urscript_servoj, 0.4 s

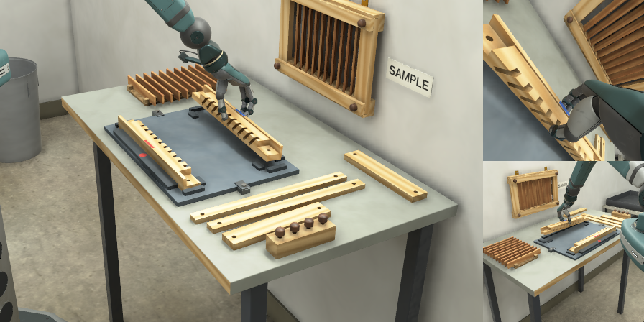R joints 68 55 84 8 -25, 307 -607 66, -25 -8 -97, 67 -73 -11, 37, tips 15 20 124, 20 71 125, 4 72 124. Torso joints 748. Base. Camera -1263 -961 763, 87 18 -46, 22 -98 1
servoj([1.1823, 0.9518, 1.4739, 0.1406, -0.4412])
rq_move(158)
set_thumb([0.015, 0.020, 0.124])
set_index([0.020, 0.071, 0.125])
set_middle([0.004, 0.072, 0.124])
set_torso([0.748])
set_base([0.000, 0.000, 0.0000])

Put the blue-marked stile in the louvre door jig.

servoj([1.1766, 0.9976, 1.4431, 0.1499, -0.4468])
rq_move(198)
set_thumb([0.017, 0.042, 0.119])
set_index([0.020, 0.058, 0.122])
set_middle([0.004, 0.066, 0.123])
set_base([0.000, 0.000, 0.0002])
